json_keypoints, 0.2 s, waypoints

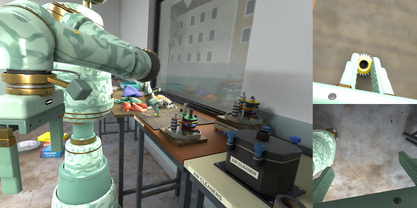R 141 -580 165, 0 0 -100, 0 -100 0, 110. L 397 287 28, 46 19 -87, 37 -93 -1, 22. Base. Camera 322 -858 338, 5 98 -21, 100 -4 6
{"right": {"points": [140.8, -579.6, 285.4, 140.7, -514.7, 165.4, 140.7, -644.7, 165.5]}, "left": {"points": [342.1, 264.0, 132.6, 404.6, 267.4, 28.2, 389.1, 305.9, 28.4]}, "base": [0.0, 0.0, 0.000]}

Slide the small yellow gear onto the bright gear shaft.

{"right": {"points": [141.0, -579.8, 285.9, 140.9, -514.8, 165.9, 140.9, -644.8, 165.9]}, "left": {"points": [345.9, 256.3, 152.6, 404.4, 269.0, 48.1, 397.0, 287.6, 48.1]}, "base": [0.2, -0.3, -0.001]}
